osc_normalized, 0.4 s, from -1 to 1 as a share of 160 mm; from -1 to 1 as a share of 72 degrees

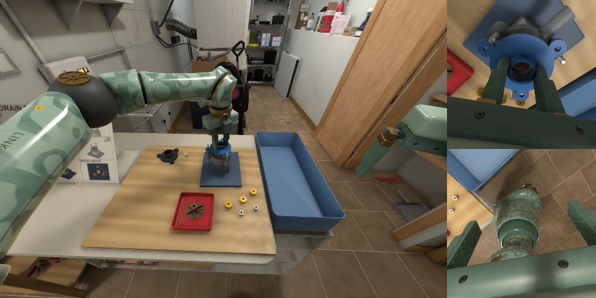R 382 -267 285, 0 0 -100, -32 -95 0, 110. L 595 93 151, 0 1 -100, 68 -73 -1, 32. Camera 178 14 494, 75 12 -65, 16 -99 0

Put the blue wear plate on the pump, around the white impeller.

[0.000, 0.000, 0.000, 0.000, 0.000, 0.000, -1.00, 0.003, -0.002, -0.067, 0.000, 0.000, 0.000, 0.48]
